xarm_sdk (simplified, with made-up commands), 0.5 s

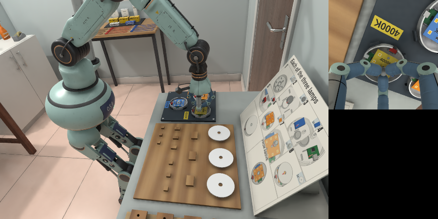R 518 -49 36, -1 0 -100, 3 100 0, 9, tips 0 -12 133, 11 6 133, -11 6 133. Base. Camera 596 -784 617, -25 75 -61, 97 20 -14
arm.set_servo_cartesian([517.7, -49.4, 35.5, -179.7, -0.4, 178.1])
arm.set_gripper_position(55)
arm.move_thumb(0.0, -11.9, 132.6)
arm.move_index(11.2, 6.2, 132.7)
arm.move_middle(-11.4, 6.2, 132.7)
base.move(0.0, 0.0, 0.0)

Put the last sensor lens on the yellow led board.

arm.set_servo_cartesian([517.6, -49.4, 28.1, -179.7, -0.4, 178.1])
arm.set_gripper_position(0)
arm.move_thumb(0.0, -7.5, 129.7)
arm.move_index(5.1, 3.2, 128.0)
arm.move_middle(-5.2, 3.4, 128.0)
base.move(0.1, -0.2, 0.0)
